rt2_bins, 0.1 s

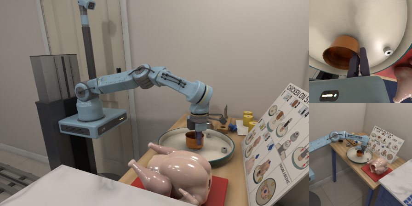R 751 -147 50, 0 0 -100, 59 -81 0, 4. Base. Camera 899 -835 401, -42 87 -26, 91 42 -5

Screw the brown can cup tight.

0 127 128 128 128 128 123 255 128 128 128
